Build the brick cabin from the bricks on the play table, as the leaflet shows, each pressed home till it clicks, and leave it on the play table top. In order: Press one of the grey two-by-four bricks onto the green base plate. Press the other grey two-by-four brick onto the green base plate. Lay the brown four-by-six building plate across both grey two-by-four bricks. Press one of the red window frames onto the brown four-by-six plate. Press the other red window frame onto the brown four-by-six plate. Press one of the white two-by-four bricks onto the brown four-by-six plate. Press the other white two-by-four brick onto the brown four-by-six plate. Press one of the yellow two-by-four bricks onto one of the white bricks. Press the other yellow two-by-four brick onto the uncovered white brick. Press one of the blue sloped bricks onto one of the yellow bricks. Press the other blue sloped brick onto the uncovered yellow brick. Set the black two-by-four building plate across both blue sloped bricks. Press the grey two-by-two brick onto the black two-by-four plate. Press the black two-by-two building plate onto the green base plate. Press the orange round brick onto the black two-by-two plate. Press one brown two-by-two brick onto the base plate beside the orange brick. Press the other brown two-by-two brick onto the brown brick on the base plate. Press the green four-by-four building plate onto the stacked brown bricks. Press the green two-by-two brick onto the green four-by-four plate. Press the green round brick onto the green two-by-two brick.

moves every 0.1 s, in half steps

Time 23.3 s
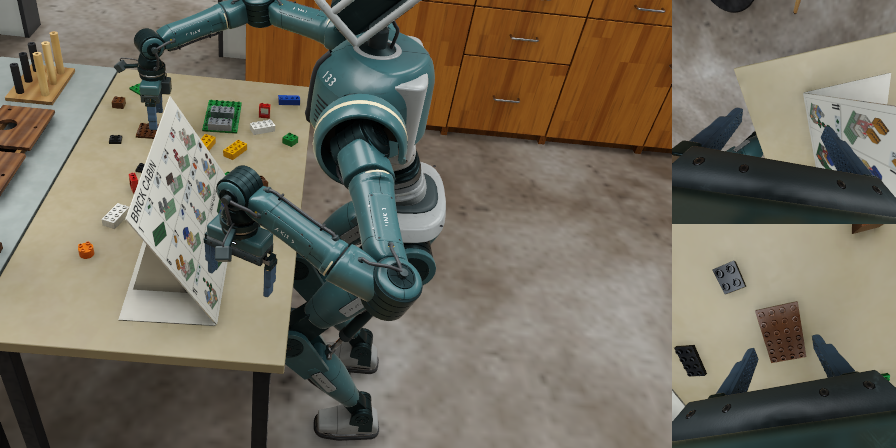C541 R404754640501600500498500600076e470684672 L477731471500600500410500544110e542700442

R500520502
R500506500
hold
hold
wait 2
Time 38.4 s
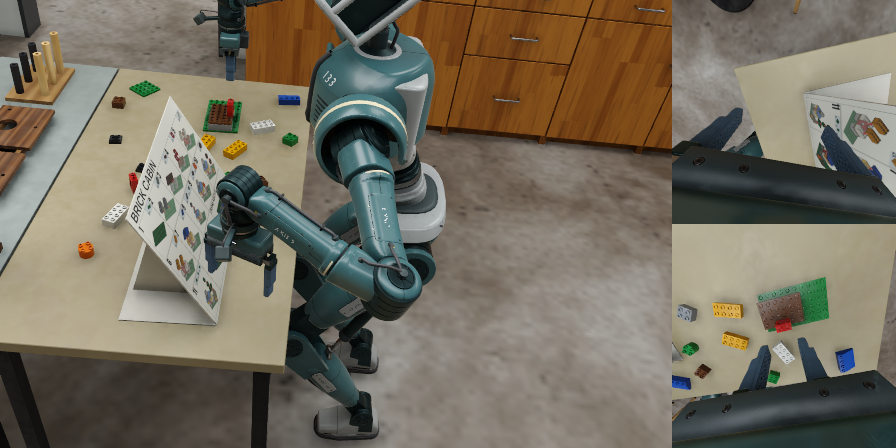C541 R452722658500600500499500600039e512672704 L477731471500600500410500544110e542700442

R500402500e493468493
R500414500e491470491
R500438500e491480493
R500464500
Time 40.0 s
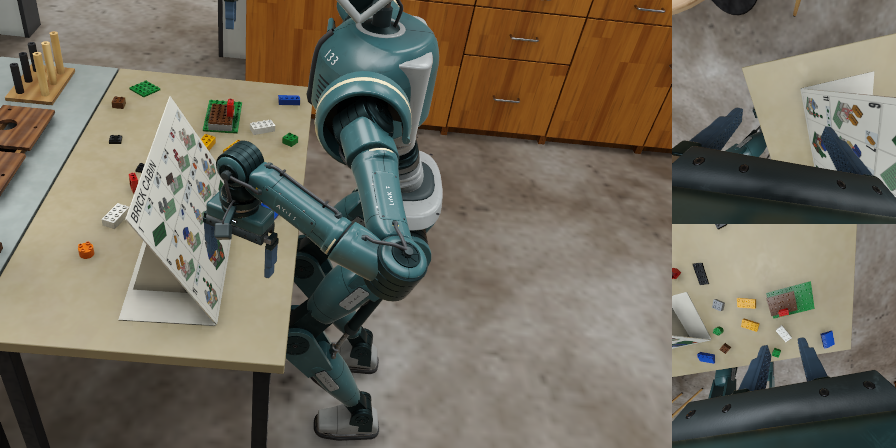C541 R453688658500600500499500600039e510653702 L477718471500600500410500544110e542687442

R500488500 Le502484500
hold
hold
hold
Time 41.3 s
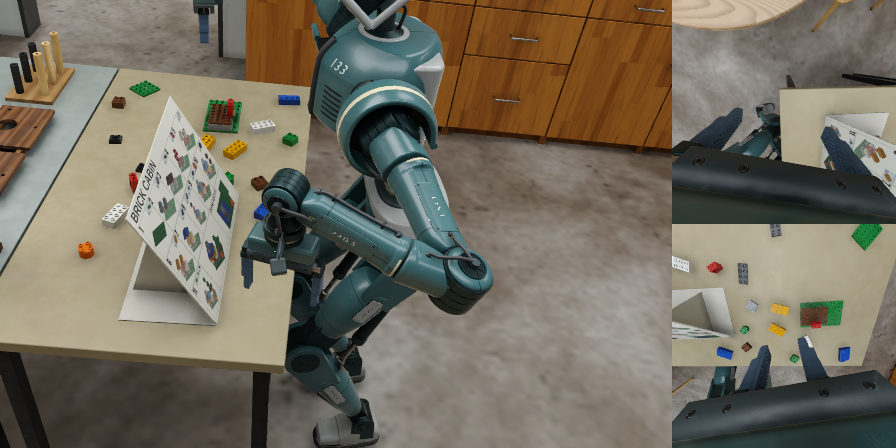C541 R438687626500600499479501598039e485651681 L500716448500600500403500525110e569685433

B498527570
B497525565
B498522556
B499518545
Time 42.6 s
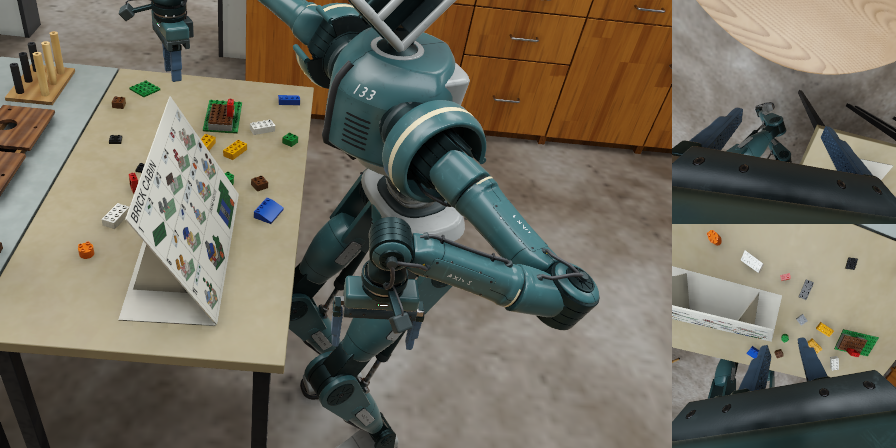C541 R429687582500600500454500589039e461651647 L535717426500600500400500499110e606685429

E492500
E470500
E438500
E405500
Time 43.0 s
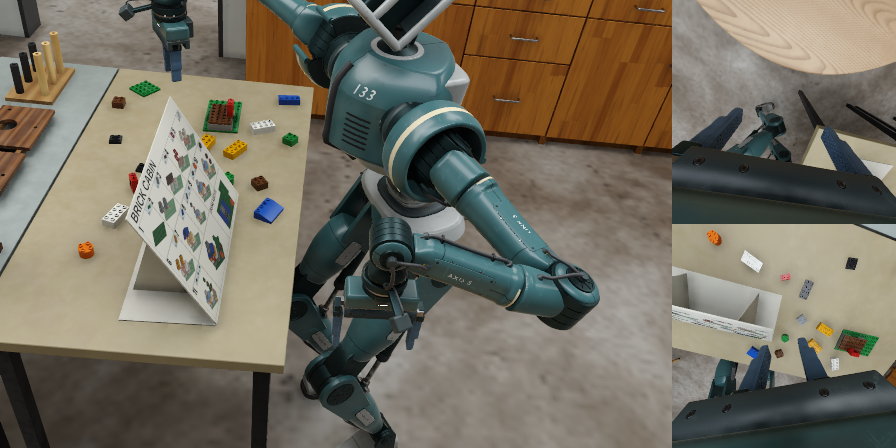C541 R429687582500600500454500589039e461651647 L535717426500600500400500499110e606685429

E379500
E366500
E369500
E386500
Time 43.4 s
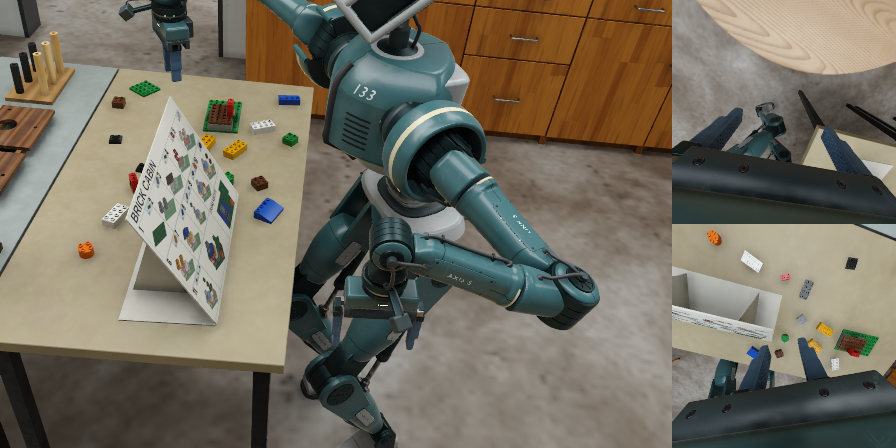C541 R429687582500600500454500589039e461651647 L535717426500600500400500499110e606685429

E416500
E452500
hold
hold
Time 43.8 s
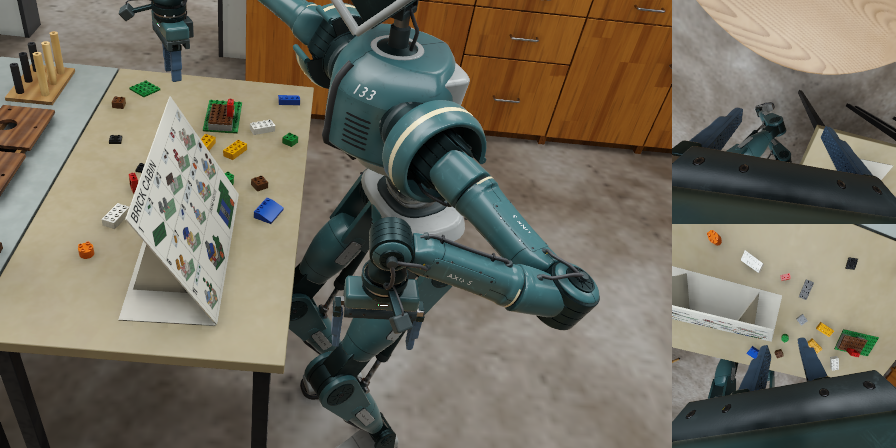C541 R429687582500600500454500589039e461651647 L535717426500600500400500499110e606685429

hold
hold
hold
hold
R494490499
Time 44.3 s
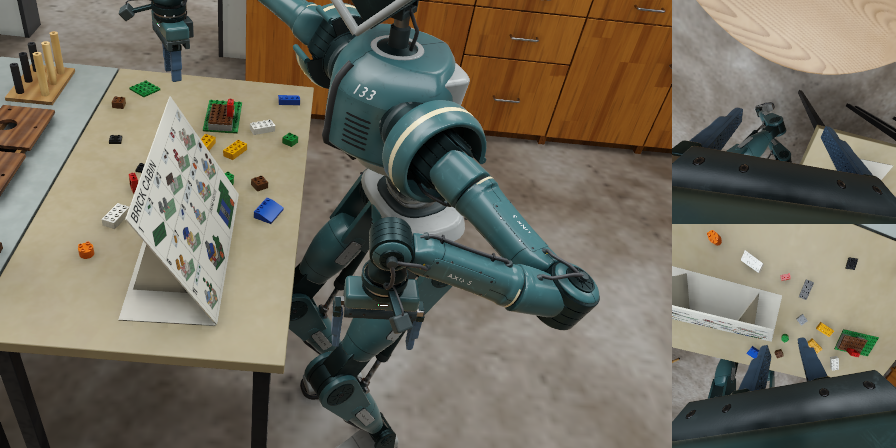C541 R429686582500600500454500589039e461651647 L535717426500600500400500499110e606685429

R485484496
R465498487502500499500
R442524481501502497503
R423550474502502496500
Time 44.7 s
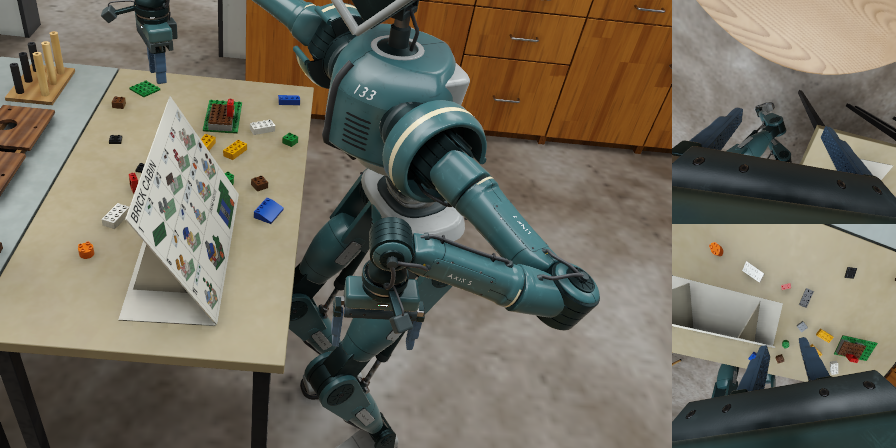C541 R420688578502600500455501589042e457650643 L535717426500600500400500499110e606685429

R415568472502502496500
R422586477502502496500
R435600485502502496504e469520456
R460610498503502493500
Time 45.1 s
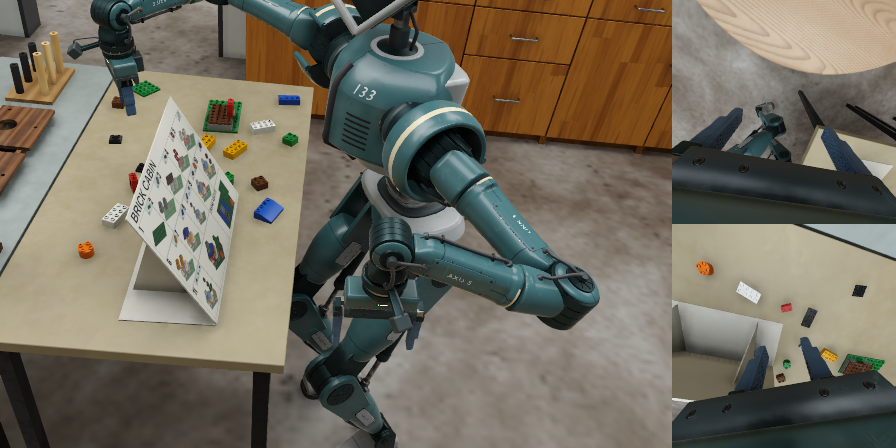C541 R404708574506600502456501590046e449653632 L535717426500600500400500499110e606685429

R483618507504502495500
R497624509502502496500
R501622509501502497504
R502614506501502497500
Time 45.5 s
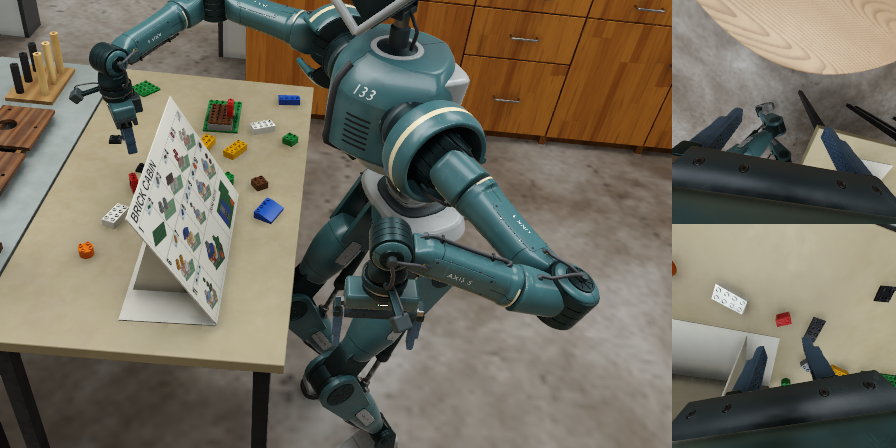C541 R403734576510599504458500591050e446662629 L535716426500600500400500499110e606685429

R502604503502500496500
R502576499
R502548499
R500522500
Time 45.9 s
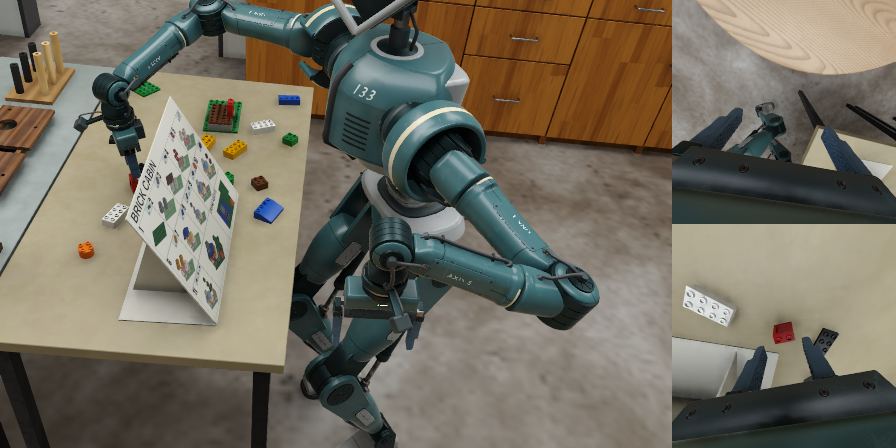C541 R403749576511599505458500591050e445669626 L535716426500600500400500499110e606685429

hold
hold
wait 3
R498508501500502500497
R497518499500502500493
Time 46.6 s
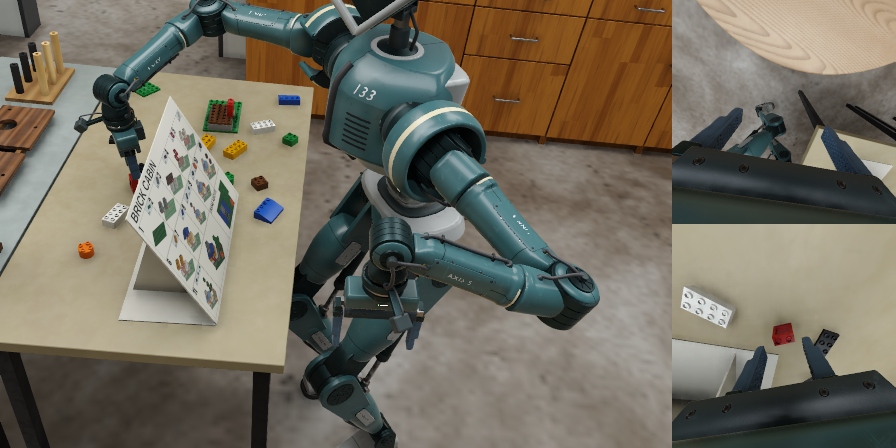C541 R403750577511599505458500591049e445670626 L535717426500600500400500499110e606685429

R497530499
R500536500
R500534500e496510491
R500524500498500501496e498502494
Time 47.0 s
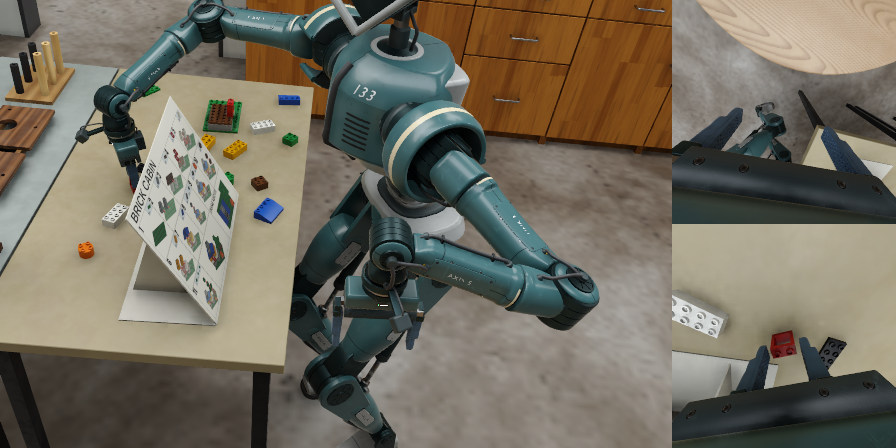C541 R403757577511599505458500591043e444673624 L535717426500600500400500499110e606686429

R499512498e502502499
R500506500500500500485
R500506500
hold
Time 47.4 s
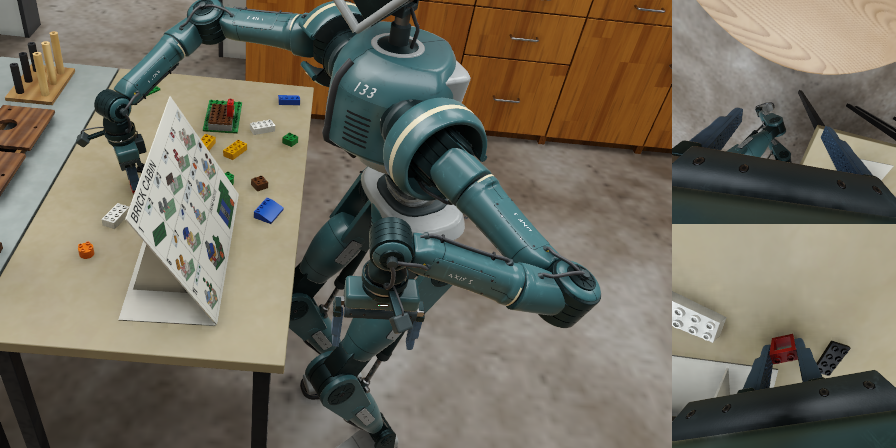C541 R403759577511599505458500591031e444673623 L535717426500600500400500499110e607684429

R500502500
hold
R500502500500500500490
hold
R500500500
R500488500
R500470500
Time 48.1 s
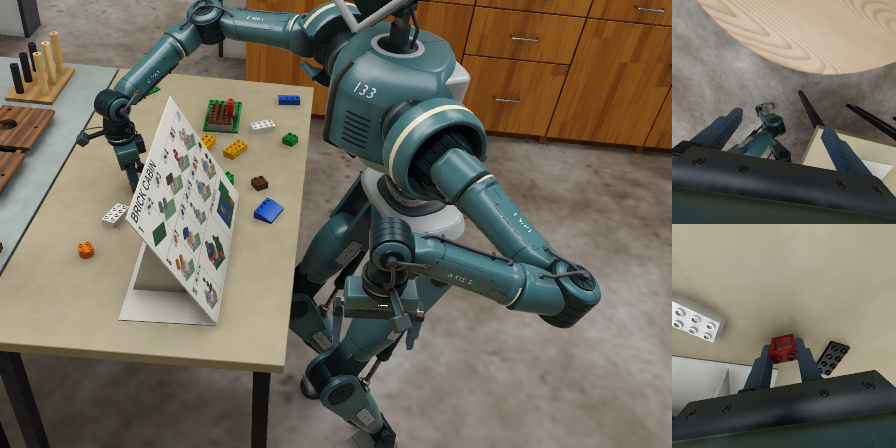C541 R403758577511599505458500591031e444673624 L535717426500600500400500499110e607684429

R500438500
R500410500
R500394500
R500386500500502500500
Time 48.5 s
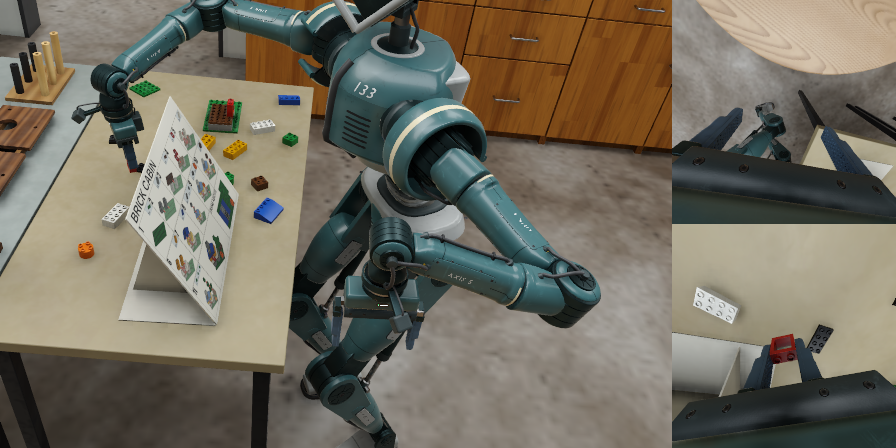C541 R403740576511599505459500591031e445666628 L535716426500600500400500499110e607684429

R501382502500504500500
R502380506502506499500
R505386511502508499500e508456509
R505388516502510499500e513456513
